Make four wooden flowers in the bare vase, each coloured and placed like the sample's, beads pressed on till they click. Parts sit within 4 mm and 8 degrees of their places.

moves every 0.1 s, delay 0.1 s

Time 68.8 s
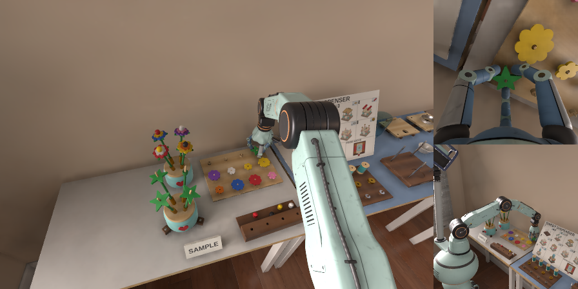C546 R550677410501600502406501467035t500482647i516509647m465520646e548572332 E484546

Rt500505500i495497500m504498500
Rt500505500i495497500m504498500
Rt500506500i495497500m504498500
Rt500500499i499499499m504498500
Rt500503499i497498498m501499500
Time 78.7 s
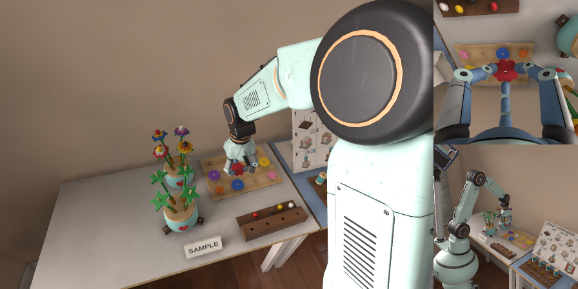C546 R516635354505599509404502527036t500475646i523513646m476513647e536519285 E484546

R461471475503505499500
R460472474503505499500
R460474474503505500500
R459475473503505500500
R459477474503505499500
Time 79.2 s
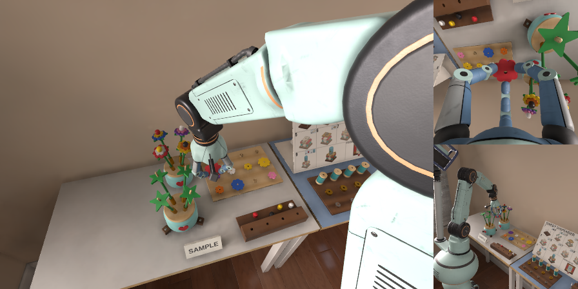C546 R495619340508598516407502537036t500475646i523513646m476513647e535513271 E484546

R457478474503504499500
R456480473503504500500
R456483472502504500500
R455488472502503500500
R457495475502503500500
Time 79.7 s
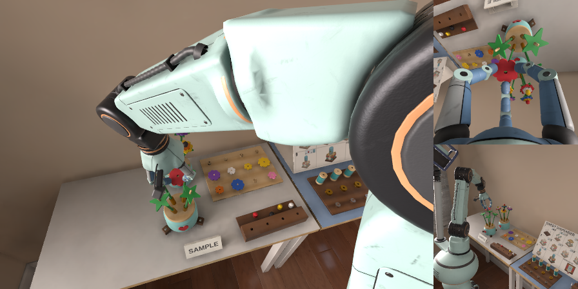C546 R471607326512597521411501545036t500475646i523513646m476513647e530513267 E484546

R470508484501502500500
R486518495500501500500
R496514500
R499505501
hold
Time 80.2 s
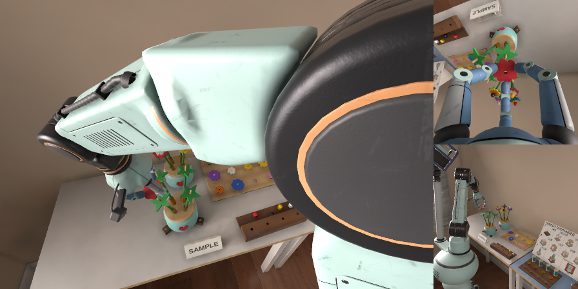C546 R458611318513596523412501548036t500475646i523513646m476513647e521516268 E484546

hold
R502510497501500500500
R504519494502500500500
R503519496
R502514499
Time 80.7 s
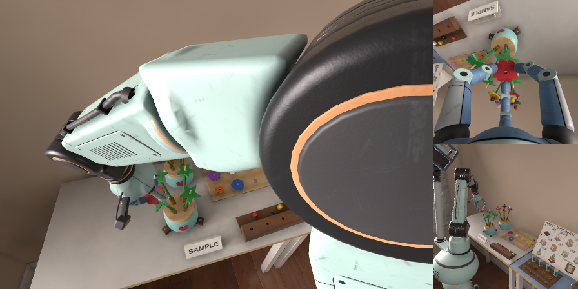C546 R459616317513596524412500548036t500475646i523513646m476513647e520516268 E484546

R502512502
R502511503
R501511503
R501511502
R501507502
